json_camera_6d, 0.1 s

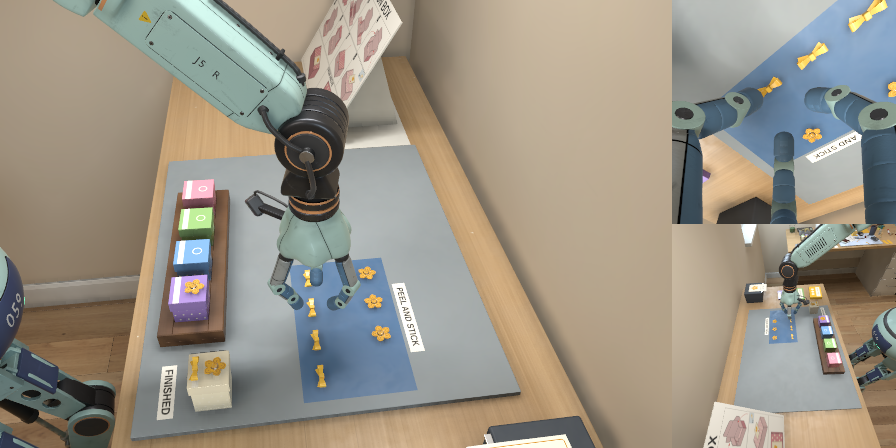R -28 92 782, -1 76 65, 87 -31 38, 38, tips 0 -27 147, 23 13 147, -23 13 146. Base. Camera 673, 1 -75 -66
{"arm": {"position": [-0.028, 0.092, 0.782], "rotation": [-0.489, -0.576, 0.655, 0.872, -0.312, 0.377], "gripper": 0.038, "thumb": [0.000, -0.027, 0.147], "index": [0.023, 0.013, 0.147], "middle": [-0.023, 0.013, 0.146]}, "base": [0.000, 0.000, 0.000]}

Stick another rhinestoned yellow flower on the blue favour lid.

{"arm": {"position": [0.032, 0.114, 0.792], "rotation": [-0.609, -0.523, 0.596, 0.793, -0.399, 0.461], "gripper": 0.038, "thumb": [0.000, -0.027, 0.147], "index": [0.023, 0.013, 0.147], "middle": [-0.024, 0.014, 0.147]}, "base": [0.000, 0.000, 0.000]}
